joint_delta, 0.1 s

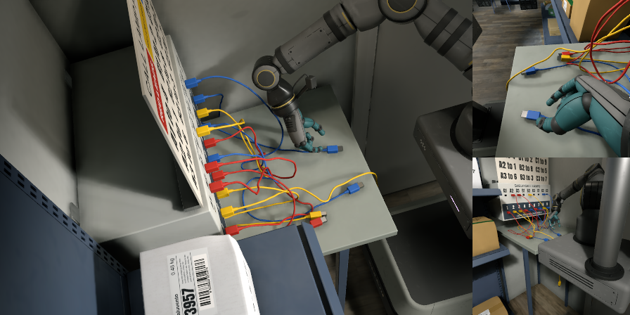R joints 64 64 53 81 -23 82 -55, 391 -136 895, -65 3 -76, 43 84 -34, 15, tips 13 20 104, 13 58 105, 5 36 62. Torso joints 578. Base. Camera 573 487 1883, 2 -55 -84, -96 22 -17

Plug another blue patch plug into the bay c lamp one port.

R530563539470505541330499t500499500i499499500m500500500 B500500500
